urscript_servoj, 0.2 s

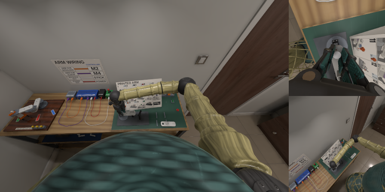R joints 73 5 78 101 71 81 32, 523 235 107, -1 -1 -100, 92 -38 0, 21. Torso joints 843. Head 4 52. Camera 125 5 883, 61 4 -79, 7 -100 0
servoj([1.2765, 0.0928, 1.3577, 1.7649, 1.2386, 1.4061, 0.5558])
rq_move(207)
set_torso([0.843])
set_head([0.0667, 0.9157])

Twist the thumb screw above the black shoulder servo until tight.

servoj([1.2288, 0.1028, 1.4018, 1.7649, 1.2028, 1.4477, 0.9918])
rq_move(211)
set_head([0.0691, 0.9154])
